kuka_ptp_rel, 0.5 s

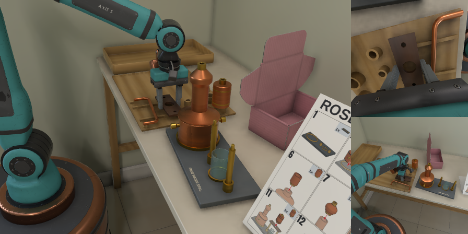R joints 7 -8 124 0 64 -105, 535 -56 30, 0 0 -100, -99 -14 0, 51. Camera 324 -1004 531, 21 84 -49, 97 -23 2

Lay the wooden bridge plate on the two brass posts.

PTP_REL {A1 -0.04, A2 -0.74, A3 -1.62, A4 0.00, A5 2.38, A6 0.04}
GRIP(41.1)
